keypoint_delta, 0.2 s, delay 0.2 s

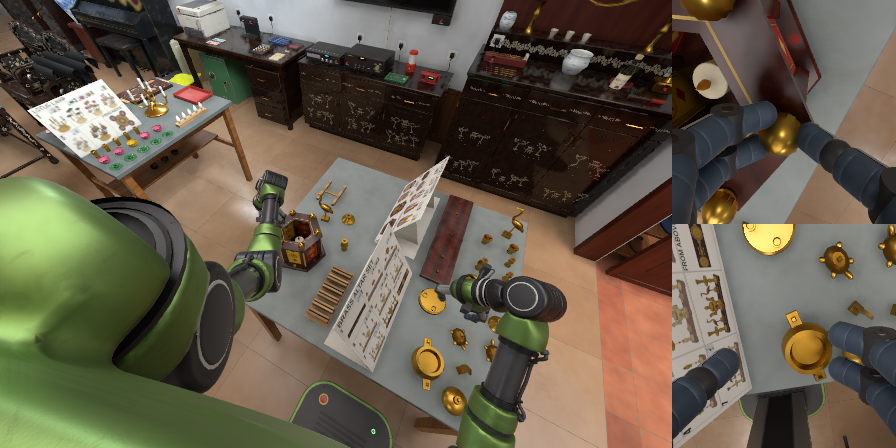R 315 673 245, 10 99 14, 84 0 -55, 53, tips 0 -36 145, 12 35 146, -12 34 146. L -243 837 636, 14 99 -3, -96 14 23, 13, tips 0 15 144, 12 -13 146, -12 -17 146. Base. Head 28 53. Camera 1820, 0 80 60, 100 0 0

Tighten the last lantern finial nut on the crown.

R500500499497500503505500498i500500500m500500500 L502505507512498496483502491t500471484i500521489m500526488 B500500500 E500500
